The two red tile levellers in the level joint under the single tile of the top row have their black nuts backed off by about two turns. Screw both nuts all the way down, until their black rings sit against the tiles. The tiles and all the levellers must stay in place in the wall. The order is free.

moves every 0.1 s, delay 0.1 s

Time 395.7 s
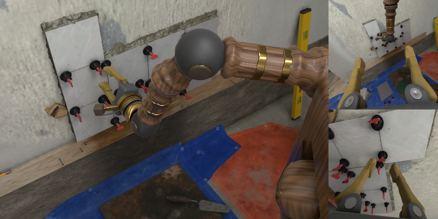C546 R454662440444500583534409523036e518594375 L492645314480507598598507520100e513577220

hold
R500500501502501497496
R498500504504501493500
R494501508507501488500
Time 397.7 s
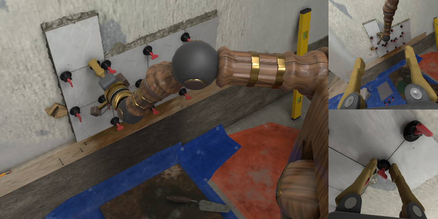C546 R445663452445500584470407481032e517603378 L492645314480507598598507520100e512577220

hold
R502498500500500500478
hold
hold
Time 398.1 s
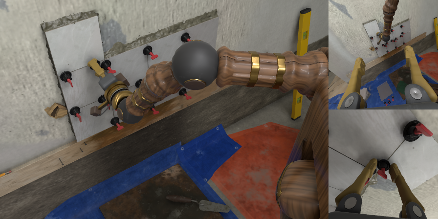C546 R445663452445500584470407481032e517603378 L492645314480507598598507520100e512577220

hold
R503499499
R503498497
R503497495498500504500
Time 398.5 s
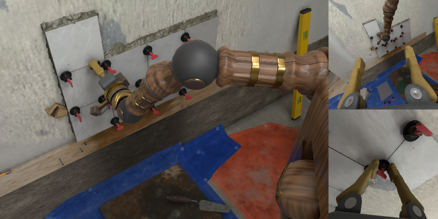C546 R445663452445500584470407481023e517602378 L492645314480507598598507520100e512577220

R503497495487500520500
R502497495475500539500
R502497496467500552500e500506520
R502496496463500558500e501504524
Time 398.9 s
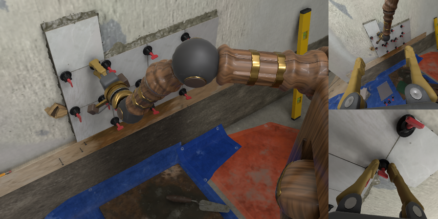C546 R445663451445500584488401493022e517601379 L492645314480507598598507520100e512577220

R503496497462500560500e502504525
R503496498462500561500e503505524
R504496498462500561500e503507525
R504496499462500561500e503509526
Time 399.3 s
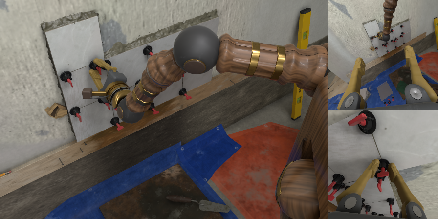C546 R445662451445501584552422534022e518599386 L492645314480507598598507520100e512577220

R504496499462500561500e504509526
R504496499464500557500e504510525
R504497499474500541500
R503497499
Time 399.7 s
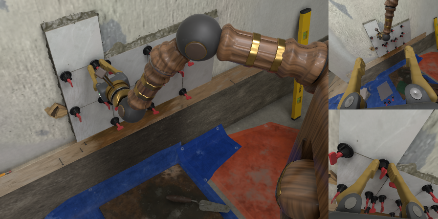C546 R446662451445500583583493555022e520597394 L492645314480507598598507520100e512576220

R503497499495501508500
hold
hold
R503497499500500501500
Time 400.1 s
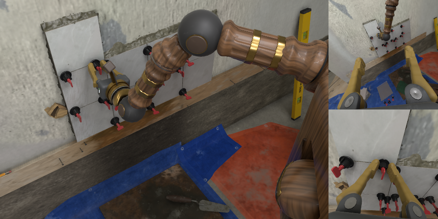C546 R446662451445501584583515554022e520597397 L492645314480507598598507520100e512577220

hold
hold
hold
R503497499501500500510
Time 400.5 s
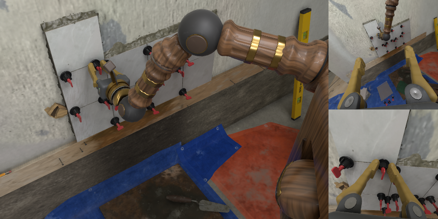C546 R446662451445501584583516554022e520597397 L492645314480507598598507520100e512577220

hold
hold
hold
R501499499507500490500
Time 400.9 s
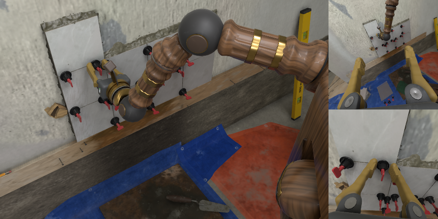C546 R446661451445501583582516554032e520597396 L492645314480507598598507520100e512577220

R501500500519500471500
R500501500529500454500
R500501500535500445500e493518481
R500500500537500442500
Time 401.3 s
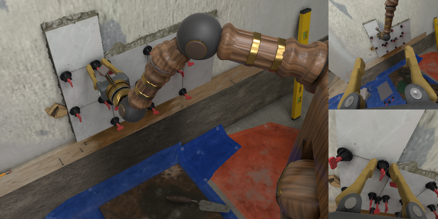C546 R446662451445500584582484554032e519597393 L492645314480507598598507520100e512577220

R500500500538500441500
R500500500538500440500
R500501499538500440500e495521486
R500501500538500440500
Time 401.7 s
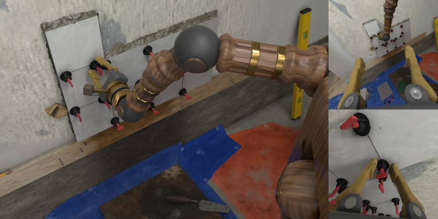C546 R445662452445500584546417530032e518599385 L492645314480507598598507520100e513577220

R500501500538500440500
R501500500531500451500
R501500499519500470500
hold
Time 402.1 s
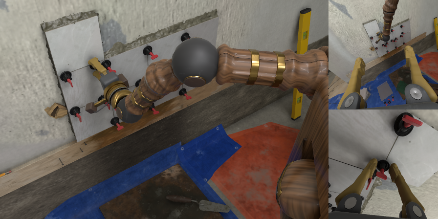C546 R445663452445500584481403488032e517602379 L492645314480507598598507520100e512577220

hold
hold
R502499500500500500500
hold
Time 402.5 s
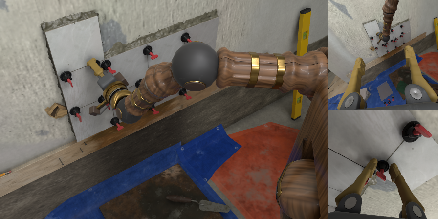C546 R444663452445500584470407481032e517603377 L492645314480507598598507520100e512577220

hold
R503499500502500497500
R503499499504500494497
hold
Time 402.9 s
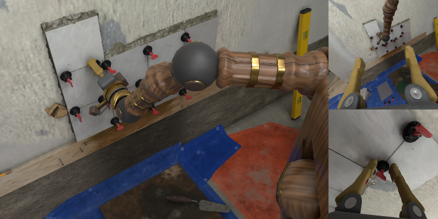C546 R444663452445500584469407480032e517603377 L492645314480507598598507520100e512577220

R502499499502500497500
hold
hold
hold
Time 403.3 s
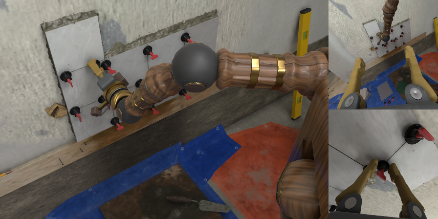C546 R444663452445500584465409477029e517603377 L492645314480507598598507520100e512577220

R503499500500500500481
hold
hold
hold
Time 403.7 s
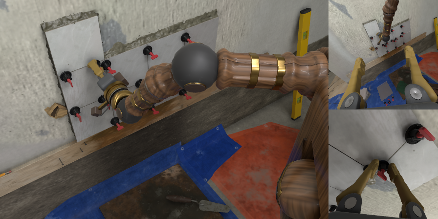C546 R445663452445500584465409477023e517603377 L492645314480507598598507520100e512577220

R502498498
R503497496
R504497495494500509500
R503496495484500526500e500506513
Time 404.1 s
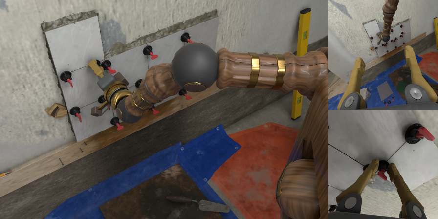C546 R445663452445500584465409478023e517603377 L492645314480507598598507520100e512577220

R503497496474500541500e500505519
R503496496469500549500e500505521
R503496497467500552500e500506520
R503496498467500552500e501506520 L501500499
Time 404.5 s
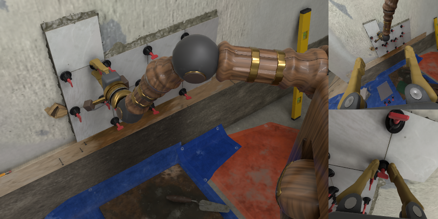C546 R445662451445501584509401506022e517601380 L492645314480507598598507520100e512576220

R503496498467500552500e501507521
R504496499467500552500e501508522
R504496499467501553500e502509523
R504497499467501553500e503509522
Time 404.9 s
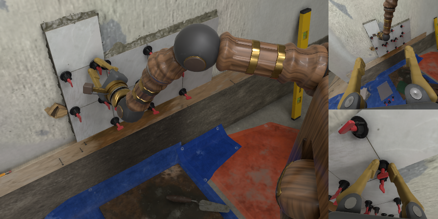C546 R445662451445501584561432541022e518598386 L492645314480507598598507520100e512577220

R504497500467500553500e503511524
R505498500467500553500
R504498500472500543500
R504498499483500527500
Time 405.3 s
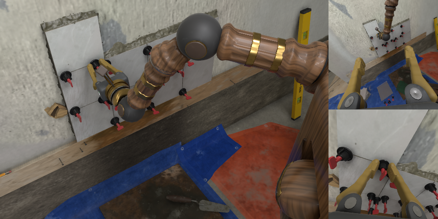C546 R446661452445500584584499555022e520597394 L492645314480507598598507520100e512577220

R503498499
hold
hold
hold
